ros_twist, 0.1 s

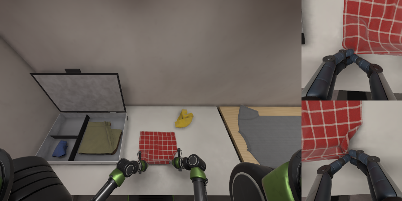R 261 -179 60, 20 0 -98, 0 -100 0, 0, tips 0 -11 145, 12 1 146, -12 1 146. L 244 64 64, 21 0 -98, 0 -100 0, 0, tips 0 4 145, 12 -4 147, -12 -1 146. Base. Head 0 52. Camera 105 1 979, 62 0 -79, 0 -100 0

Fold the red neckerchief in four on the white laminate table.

right_twist: {linear: {x: 0.000, y: 0.000, z: 0.000}, angular: {x: 0.00, y: 0.00, z: 0.00}}
right_gripper: {position: 0.000}
right_thumb: {thumb_x: 0.000, thumb_y: 0.000, thumb_z: 0.000}
right_index: {index_x: 0.000, index_y: 0.000, index_z: 0.000}
right_middle: {middle_x: 0.000, middle_y: 0.000, middle_z: 0.000}
left_twist: {linear: {x: 0.000, y: 0.000, z: 0.000}, angular: {x: 0.00, y: 0.00, z: 0.00}}
left_gripper: {position: 0.000}
left_thumb: {thumb_x: 0.000, thumb_y: 0.000, thumb_z: 0.000}
left_index: {index_x: 0.000, index_y: 0.000, index_z: 0.000}
left_middle: {middle_x: 0.000, middle_y: 0.000, middle_z: 0.000}
cmd_vel: {linear: {x: 0.000, y: 0.000}, angular: {z: 0.00}}
head: {pan: 0.00, tilt: 0.00}
